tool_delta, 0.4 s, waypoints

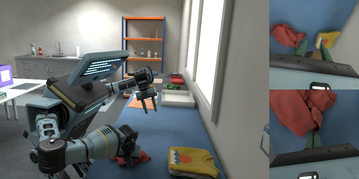R -14 624 856, 6 94 33, 99 0 -17, 3. L 98 419 1058, 28 92 -29, 91 -35 -22, 45. Base. Camera 662, 0 27 96, 100 -2 0

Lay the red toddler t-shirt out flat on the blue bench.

R562503392491514499502 L500500500 B500500500
